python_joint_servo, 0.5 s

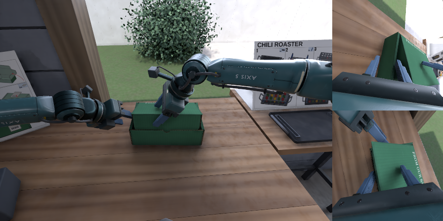R joints 97 24 -99 89 -81 51 -29, 529 27 117, 21 50 -84, 97 -2 23, 69. L joints 94 53 -107 110 -118 35 82, 546 143 79, 58 -43 -69, -2 -85 52, 45. Torso joints 369. Base. Camera 114 0 450, 79 0 -61, 0 -100 0
right.servo_j([1.701, 0.419, -1.729, 1.559, -1.417, 0.897, -0.503])
right.gripper.move(0.069)
left.servo_j([1.648, 0.928, -1.871, 1.922, -2.061, 0.605, 1.431])
left.gripper.move(0.045)
torso.move(0.369)
base.move(0.000, 0.000, 0.000)

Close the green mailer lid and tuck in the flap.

right.servo_j([1.664, 0.399, -1.705, 1.492, -1.315, 0.965, -0.558])
right.gripper.move(0.080)
left.servo_j([1.720, 0.993, -1.901, 1.942, -1.943, 0.624, 1.204])
left.gripper.move(0.044)
